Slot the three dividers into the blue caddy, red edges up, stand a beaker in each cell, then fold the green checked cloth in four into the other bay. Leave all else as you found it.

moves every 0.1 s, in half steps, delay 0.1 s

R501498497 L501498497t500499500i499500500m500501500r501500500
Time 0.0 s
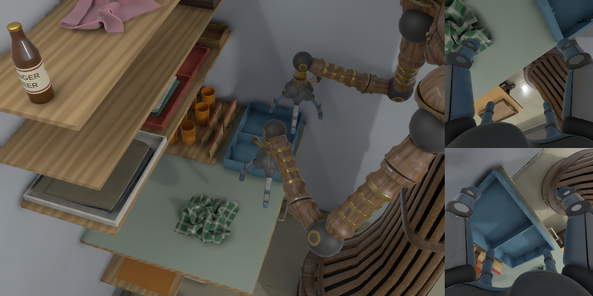C548 R574856629500600500481500402195t500390679i609500679m500609679r391500679e675811616 L540857532500600500519500598196t500610679i610500679m500390679r390500679e572801434

R497500499501504508500t500506500i494500500m500494500r506500500 Lt500494500i494500500m500506500r506500500
R489502499501510521500t500512500i489500500m500489500r511500500 Lt500488500i488500500m500512500r512500500
R484502501502514531500t500511500i489500500m500489500r511500500 Lt500489500i488500500m500512500r512500500
R481502500503516533500t500508500i489500500m500489500r511500500 Lt500492500i489500500m500511500r511500500
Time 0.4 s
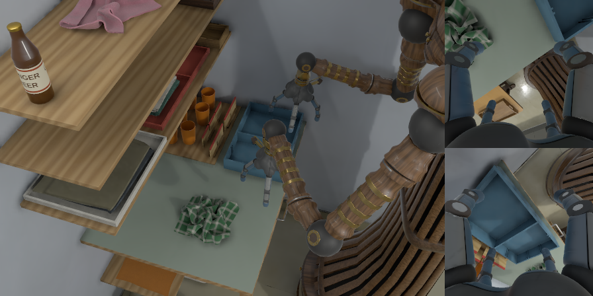C548 R572857629493600500478499403187t500397679i603500679m500603679r397500679e678810615 L540857532500600500519500598187t500603679i603500679m500397679r397500679e572801434

R481502500503518535500t500505500i489500500m500489500r511500500 Lt500495500i489500500m500511500r511500500
R481504500503518535500t500505500i489500500m500489500r511500500 L501500497t500495500i489500500m500511500r511500500
R484504501502514531500t500506500i489500500m500489500r511500500 Lt500494500i489500500m500511500r511500500
R483502499501512529500t500507500i489500500m500489500r511500500 Lt500493500i489500500m500511500r511500500
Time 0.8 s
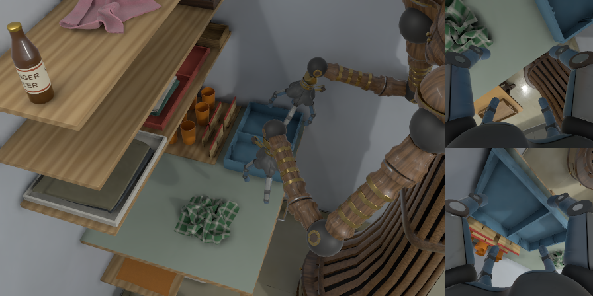C548 R566858630466594506465493407160t500407679i587500679m500587679r413500679e691808611 L540857532500600500519500598160t500592679i587500679m500413679r413500679e572801434

R489500499501510521500t500508500i489500500m500489500r511500500 Lt500492500i489500500m500511500r511500500
Rt500508500i489500500m500489500r511500500 Lt500491500i489500500m500511500r511500500
Rt500509500i489500500m500489500r511500500 Lt500491500i488500500m500512500r512500500
Rt500509500i489500500m500489500r511500500 Lt500491500i488500500m500512500r512500500
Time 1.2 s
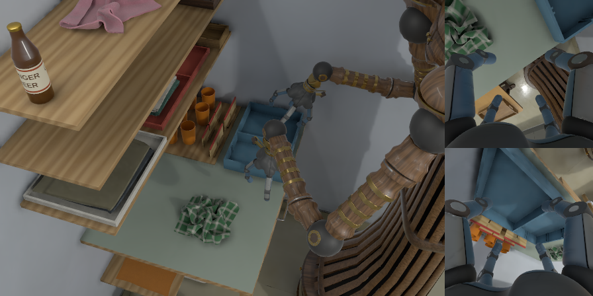C548 R564858631456589508461489409137t500417679i574500679m500574679r426500679e697807608 L540857532500600500519500598136t500582679i574500679m500426679r426500679e572801434

Rt500509500i488500500m500488500r512500500 Lt500491500i488500500m500512500r512500500
Rt500509500i488500500m500488500r512500500 Lt500491500i488500500m500512500r512500500
Rt500510500i488500500m500488500r512500500 Lt500490500i488500500m500512500r512500500
R503498497t500511500i487500500m500487500r513500500 L503498497t500488500i488500500m500512500r512500500
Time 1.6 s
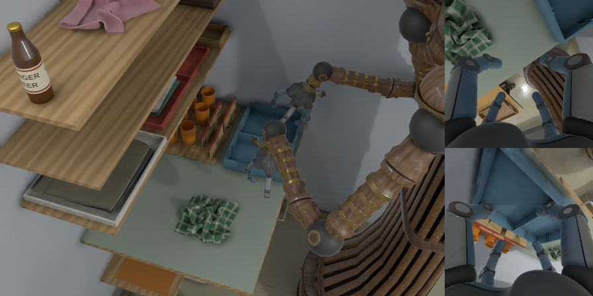C548 R564858631456589508461489409112t500429679i560500679m500560679r440500679e697807608 L540857532500600500519500598110t500570679i559500679m500441679r441500679e572801434

Rt500512500i487500500m500487500r513500500 Lt500488500i487500500m500513500r513500500
Rt500512500i487500500m500487500r513500500 L503498497t500488500i487500500m500513500r513500500
Rt500513500i487500500m500487500r513500500 Lt500487500i487500500m500513500r513500500
Rt500513499i487500499m500487499r513500499 Lt500487500i487500500m500513500r513500500
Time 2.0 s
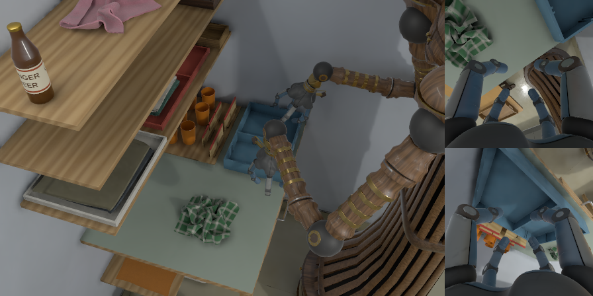C548 R564858630456589508461489409081t500444679i545500679m500545679r455500679e698806608 L540857532500600500519500598080t500555679i544500679m500456679r456500679e572801434

Rt500513499i486500499m500486499r514500499 Lt500487500i487500500m500513500r513500500
Rt500513500i487500500m500487500r513500500 Lt500487499i494500499m500506499r506500499
Rt500512500i495500500m500495500r505500500e496506489 Lt500487499i494500499m500506499r506500499
Rt500512500i495500500m500495500r505500500e492512471 Lt500496500i497500499m500503499r503500499
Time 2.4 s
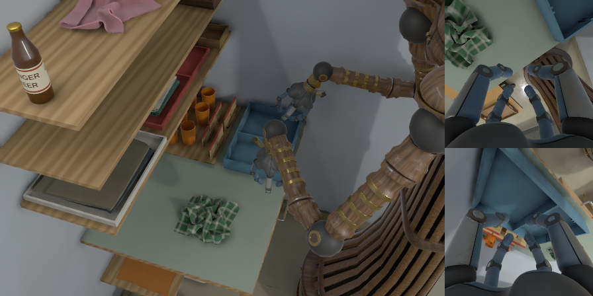C548 R564858631456589508461489409049t500461679i529500679m500529679r471500679e698806608 L540857532500600500519500598050t500538679i531500679m500469679r469500679e572801434

Rt500504500i497500499m500497499r503500499e488518458 Lt500496498i488500496m500512496r512500496
Rt500504497i488500495m500488495r512500495e485520454 Lt500498500i499500500m500501500r501500500
Rt500502500i499500500m500499500r501500500e485518456 Lt500496501
Rt500503501e484516457 Lt500498501
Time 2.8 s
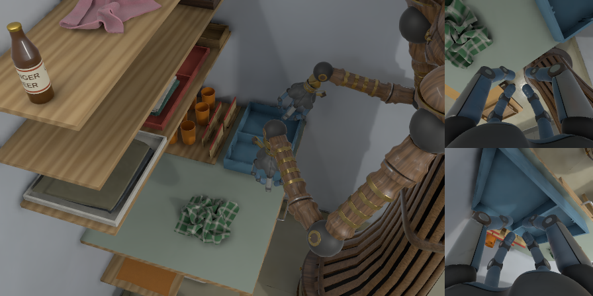C548 R564858630455589508461489409033t500469677i522500677m500522677r478500677e696809600 L540857532500600500519500598038t500532678i525500677m500475677r475500677e572801434

Re481518449 Li499500500m500501500r501500500
Rt500501500i499500500m500499500r501500500e482516458 Lt500492495i487500494m500513494r513500494
Rt500508496i489500494m500488494r512500494e482514464 Lt500498500i501500501m500499501r499500501
R501498497t500502500i501500500m500501500r499500500e482512464 Lt500497499i497500499m500503499r503500499
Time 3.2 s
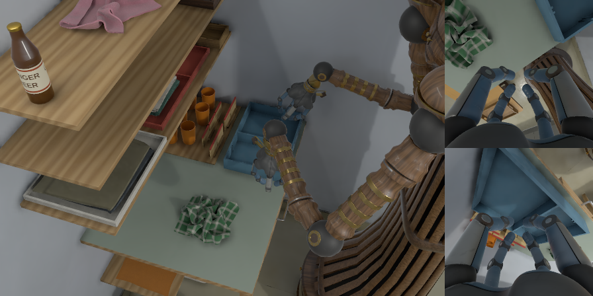C548 R564858630455589508461489409033t500472679i524500678m500524678r476500678e693812591 L540857532500600500519500598029t500527676i521500676m500479676r479500676e572801434

Re482510464 Lt500495498i494500497m500506497r506500497
Re480510466 Lt500502502i505500502m500495502r495500502
Re481510468 Lt500503502
Re482510470
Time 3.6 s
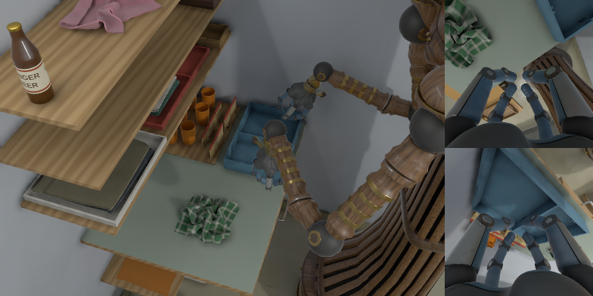C548 R564858630456589508461489409032t500473679i525500678m500525678r475500678e689814583 L540857532500600500519500598029t500526678i523500677m500477677r477500677e572801434

Re482508472
Re482508472 Li501500500m500499500r499500500
Re483506474
Re483506474
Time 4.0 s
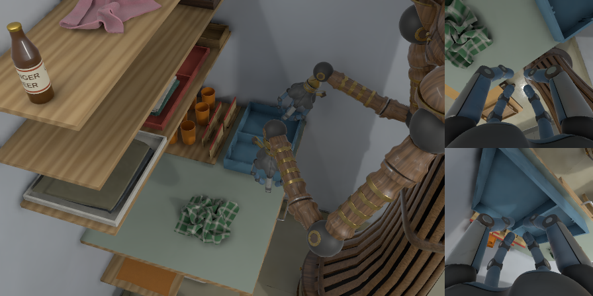C548 R564858630456589508461489409033t500473679i526500678m500526678r474500678e686816577 L540857532500600500519500598037t500528679i528500679m500472679r471500679e572801434

Re482506477
hold
hold
hold
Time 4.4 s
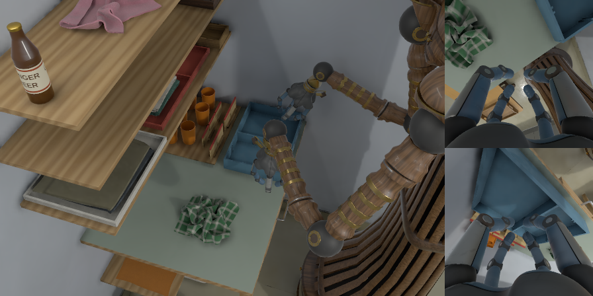C548 R564858630456589508461489409033t500473679i526500678m500526678r474500678e683817573 L540857532500600500519500598037t500528679i528500679m500472679r472500679e572801434

R500498500500502500500
R484502501492510494500
R468506504485522488500
R456506506484528489500
R452506508482530491500
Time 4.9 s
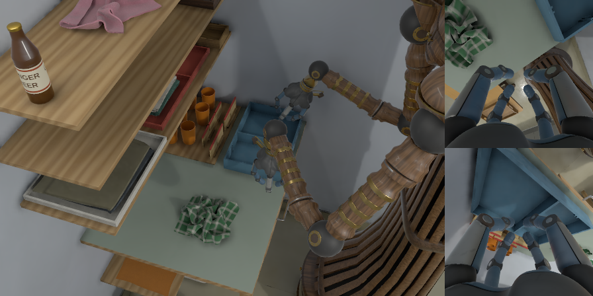C548 R561859631460591507453486413033t500473679i526500678m500526678r474500678e676819574 L540857532500600500519500598037t500528679i528500679m500472679r472500679e572801434

R454506507485532499500
R456506506490532508500
R460508505492532515500
R461506503496530518500
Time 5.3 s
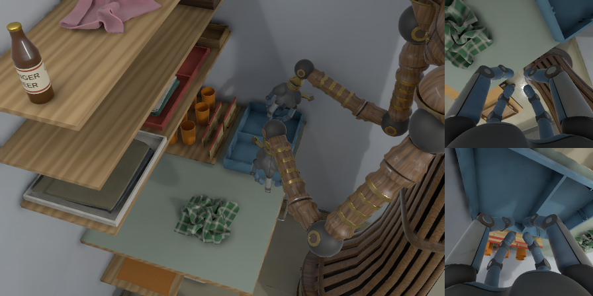C548 R550861633462593505434477429033t500473679i526500678m500526678r474500678e663820576 L540857532500600500519500598037t500528679i528500679m500472679r472500679e572801434

R465506501498526520500
R471504501499522517500
R484502501499514511500
R496500499
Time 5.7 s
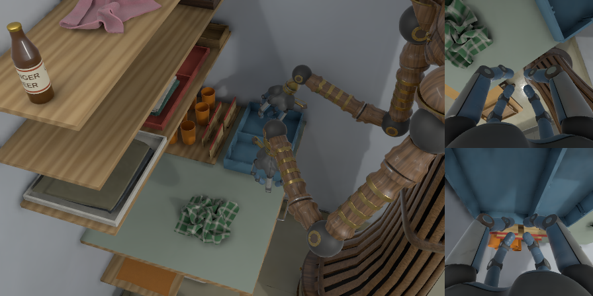C548 R542862634454588510425467443033t500473679i526500678m500526678r474500678e664820575 L540857532500600500519500598037t500528679i528500679m500472679r472500679e573802434

hold
hold
hold
L499498498
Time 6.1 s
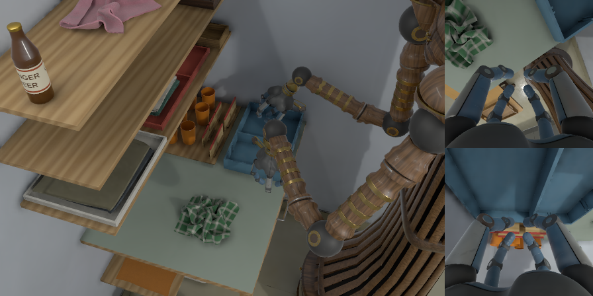C548 R540863634451587512424465446033t500473679i526500678m500526678r474500678e664820575 L540857532500600500519500598037t500528679i528500679m500472679r472500679e572801434

L492496501503502501500
L480494503503504503500e502502506
L470490504506504504500e508506510
L461488504506506504500e508508510
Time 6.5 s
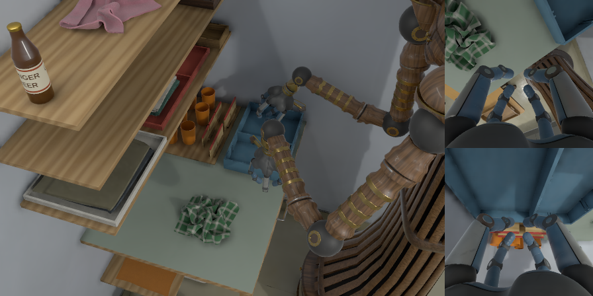C548 R540863634451586512424465446033t500473679i526500678m500526678r474500678e664820575 L537856532499600501520499598037t500528679i528500679m500472679r471500679e573802434

L450486502506508506500e506506511
L441486501507510508500e508508512
L435486494508512510500e511510513
L429486488508512510500e513512515
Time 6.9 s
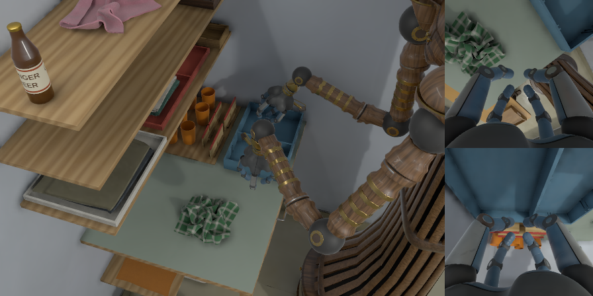C548 R540863634451587512424465446033t500473679i526500678m500526678r474500678e664820575 L524853533495600507528495596037t500528679i528500679m500472679r471500679e574803437

L424486481506512513500e516512516
L421490471506512513500e518512517
L422494463504514513500e520512516
L423498452502514512500e520514516
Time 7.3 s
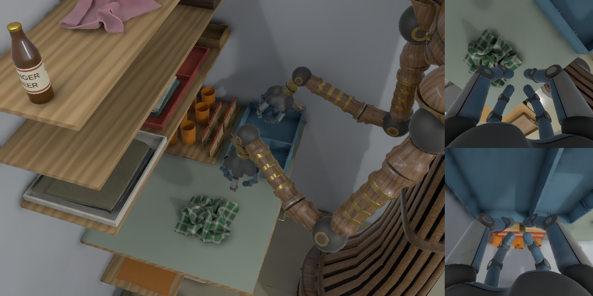C548 R540863634451586512424465446033t500473679i526500678m500526678r474500678e664820575 L509851530490599512536493593037t500528679i528500679m500472679r471500679e577806440

L425504441500514513500e522514516
L431510432498514513500e524514515
L439518425497514511500e527514516
L449524418494514508500e524514515
